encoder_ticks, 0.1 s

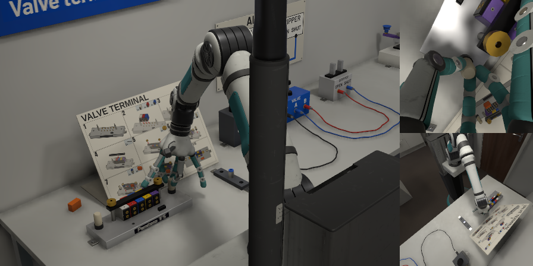R joints 20 41 91 17 54 -10, 617 -143 68, 1 24 -97, 94 -34 -8, 15, tips 0 -14 145, 95 -31 143, 13 11 147, -4 15 147, -90 -29 145. Torso joints 726. Base. Camera -527 703 935, 68 -57 -45, -66 -75 -3
2278,2515,3081,2237,2658,1932,15,0,-14,145,95,-31,143,13,11,147,-4,15,147,-90,-29,145,726,0,0,2048

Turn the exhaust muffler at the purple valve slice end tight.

2279,2508,3089,2242,2649,1966,1,1,8,131,100,-33,139,-10,-4,130,1,-10,131,-89,-29,145,726,0,0,2048
